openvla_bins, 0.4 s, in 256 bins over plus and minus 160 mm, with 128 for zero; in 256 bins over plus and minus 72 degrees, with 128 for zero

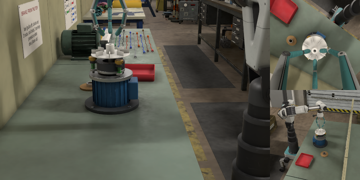R -86 -200 1194, 1 94 33, 5 33 -94, 40, tips 0 -26 199, 23 13 200, -23 13 200. Base. Camera 466, -1 -95 -32

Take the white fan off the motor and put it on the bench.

128 137 132 128 128 128 59 128 128 128 128 128 128 128 128 128 128 128 128
